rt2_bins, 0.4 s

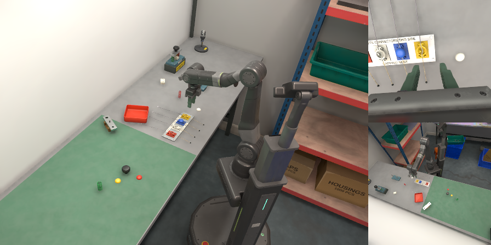R 408 252 105, 0 1 -100, 77 -64 -1, 40. Base. Camera -987 702 1228, 72 -22 -66, -22 -97 8

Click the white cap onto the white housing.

0 167 80 104 128 128 128 162 128 128 128
